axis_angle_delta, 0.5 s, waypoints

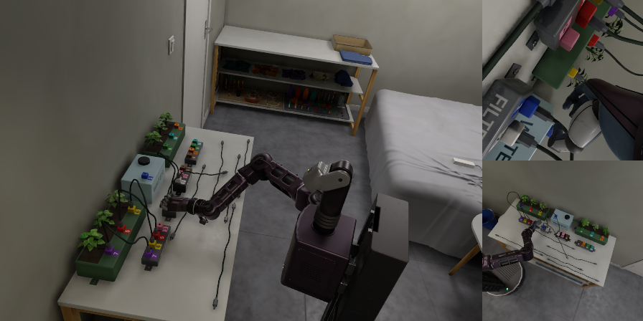R 651 -176 92, 81 -56 -18, 58 82 4, 14, tips 14 20 90, 14 58 91, 5 36 62, -8 34 55, -18 33 50. Base. Camera 77 785 1075, 24 -79 -57, -92 -37 12

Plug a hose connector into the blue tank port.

position: -5.2 -1.4 3.5; rotation: 0.58 0.78 -0.24 18.1; gripper: 1.4; thumb: 0.0 0.0 0.0; index: 0.0 0.0 0.0; middle: 0.0 0.0 0.0; ring: 0.0 0.0 -0.1; little: 0.0 0.0 0.0
base: 0.0 0.0 0.0
